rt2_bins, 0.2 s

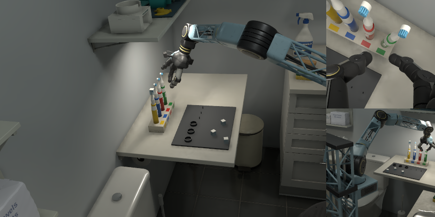R 969 53 1014, 36 27 -89, 71 -70 8, 31, tips 0 -28 176, 30 122 159, 0 26 178, -30 125 157. Base. Camera 35 1268 1800, 55 -65 -52, -81 -58 -12

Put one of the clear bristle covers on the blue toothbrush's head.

0 91 138 116 135 122 139 203 128 128 128 128 128 128 128 128 128 128 128 128 128 128 128
